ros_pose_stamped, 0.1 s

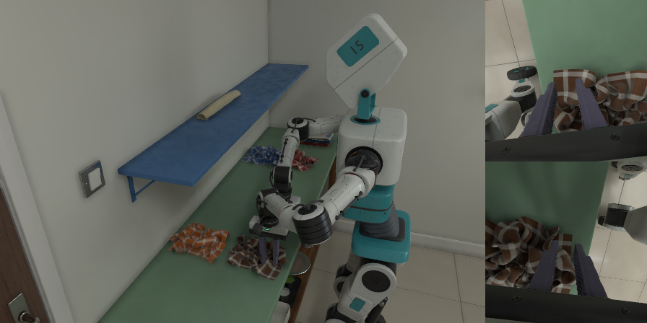R 321 163 77, 0 0 -100, -100 0 0, 25. L 321 320 71, 0 0 -100, 100 0 0, 31. Base. Camera -15 1346 999, 34 -83 -44, -93 -36 -4
right_pose: {position: {x: 0.3208, y: 0.1634, z: 0.0773}, orientation: {x: 0.709, y: -0.706, z: 0.001, w: 0.001}}
right_gripper: {position: 0.0252}
left_pose: {position: {x: 0.3208, y: 0.3201, z: 0.0712}, orientation: {x: 0.706, y: 0.708, z: 0.001, w: 0.001}}
left_gripper: {position: 0.0310}
base: {forward: 0.0000, left: 0.0000, turn_left: 0.000}

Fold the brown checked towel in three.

right_pose: {position: {x: 0.3206, y: 0.1635, z: 0.0775}, orientation: {x: 0.709, y: -0.705, z: 0.001, w: 0.002}}
left_pose: {position: {x: 0.3204, y: 0.3201, z: 0.0710}, orientation: {x: 0.706, y: 0.708, z: 0.000, w: 0.000}}
base: {forward: 0.0000, left: -0.0001, turn_left: 0.000}
